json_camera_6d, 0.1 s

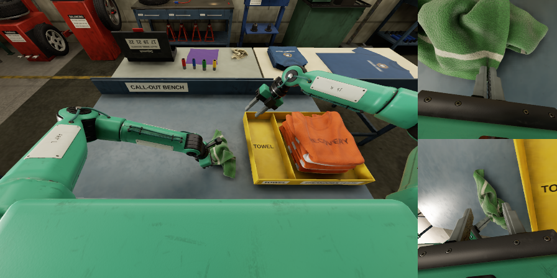R 207 -132 660, -51 47 72, 84 43 32, 50. L 18 116 716, 39 45 80, 17 82 -54, 4. Base. Head 0 56. Camera 1496, 0 -56 -83
{"right": {"position": [0.207, -0.132, 0.660], "rotation": [0.160, -0.767, 0.622, 0.845, 0.432, 0.316], "gripper": 0.050}, "left": {"position": [0.018, 0.116, 0.716], "rotation": [0.907, -0.345, -0.242, 0.167, 0.822, -0.544], "gripper": 0.004}, "base": [0.000, 0.000, 0.000], "head": [0.001, 0.976]}

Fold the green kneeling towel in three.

{"right": {"position": [0.207, -0.131, 0.659], "rotation": [0.160, -0.767, 0.621, 0.845, 0.432, 0.316], "gripper": 0.050}, "left": {"position": [0.009, 0.102, 0.693], "rotation": [0.917, -0.285, -0.278, 0.092, 0.830, -0.549], "gripper": 0.000}, "base": [0.000, 0.000, 0.000], "head": [0.001, 0.976]}
